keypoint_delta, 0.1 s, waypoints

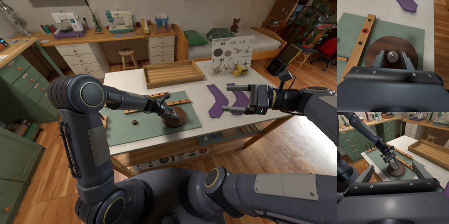R 239 318 326, -84 35 42, 43 -5 90, 110. L 36 578 450, 67 70 26, 36 0 -93, 48. Base. Camera 633, 0 78 62, 100 0 0

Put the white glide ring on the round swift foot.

R499500499501500500501499500 L500500499504499495496500509 B500500499
